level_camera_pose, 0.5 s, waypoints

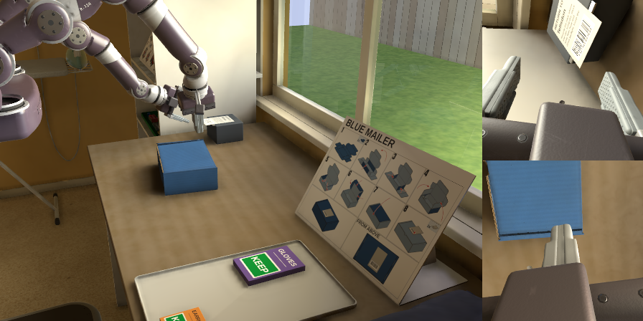R -129 467 1340, -1 93 36, 93 -12 34, 0. L -195 530 1741, 74 47 48, -39 89 -25, 89. Base. Camera 667, 0 39 92, 100 1 0
R468617585499593536593488534000 L451632685574547548461589475089 B500500500

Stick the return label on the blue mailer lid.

R468619586501593536595488530000 L458644687588530536472595488040
